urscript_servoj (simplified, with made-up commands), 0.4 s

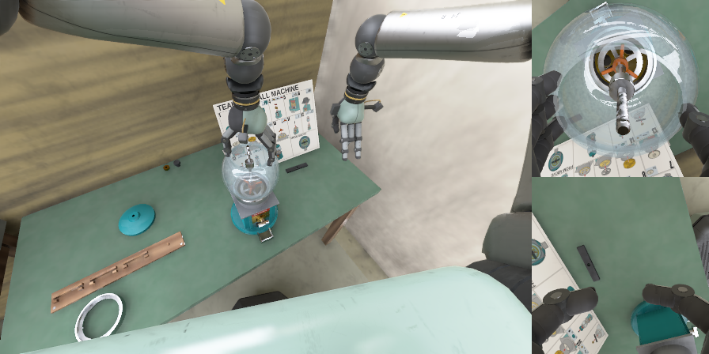R joints 120 40 -133 85 -69 24 -48, 594 -349 264, 0 0 -100, -100 2 0, 35, tips 0 -28 129, 23 99 132, 0 26 131, -23 103 129. L joints 126 -2 -121 85 -62 43 70, 511 -36 325, -8 2 -100, 28 96 0, 105, tips 0 61 145, 23 -57 147, 0 -61 147, -23 -57 147. Torso joints 726. Base. Camera 127 -14 726, 59 -10 -80, -17 -99 0
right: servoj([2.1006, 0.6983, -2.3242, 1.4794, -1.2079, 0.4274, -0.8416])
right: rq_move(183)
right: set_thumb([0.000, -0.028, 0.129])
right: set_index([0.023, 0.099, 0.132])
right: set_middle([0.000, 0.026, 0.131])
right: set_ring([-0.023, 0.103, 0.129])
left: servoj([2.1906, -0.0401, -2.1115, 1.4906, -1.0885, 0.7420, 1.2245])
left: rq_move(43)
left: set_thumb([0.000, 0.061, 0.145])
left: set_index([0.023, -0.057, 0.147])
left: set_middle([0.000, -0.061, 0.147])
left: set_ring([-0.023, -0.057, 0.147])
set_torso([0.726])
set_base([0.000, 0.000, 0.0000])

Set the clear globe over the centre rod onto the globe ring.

right: set_index([0.023, 0.103, 0.128])
left: servoj([2.2011, 0.0342, -2.0582, 1.6323, -1.0639, 0.6157, 1.3050])
left: rq_move(73)
left: set_thumb([0.000, 0.022, 0.143])
left: set_index([0.023, -0.036, 0.147])
left: set_middle([0.000, -0.040, 0.148])
left: set_ring([-0.023, -0.036, 0.147])
